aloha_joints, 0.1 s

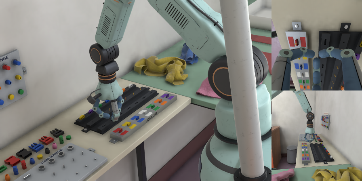R joints 20 37 108 5 28 22, 427 -163 45, 0 0 -100, 69 -72 0, 12, tips 0 -14 133, 12 7 133, -12 7 133. Torso joints 277. Base. Camera -176 1067 855, 34 -82 -46, -94 -34 -7
[0.343, 0.640, 1.892, 0.094, 0.484, 0.384, 0.09, 0.000, -0.014, 0.133, 0.012, 0.007, 0.133, -0.012, 0.007, 0.133, 0.277, 0.000, 0.000, 0.000]

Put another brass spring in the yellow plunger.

[0.370, 0.717, 1.722, 0.085, 0.574, 0.368, 0.09, 0.000, -0.015, 0.133, 0.013, 0.008, 0.133, -0.012, 0.007, 0.133, 0.277, 0.000, 0.000, 0.000]
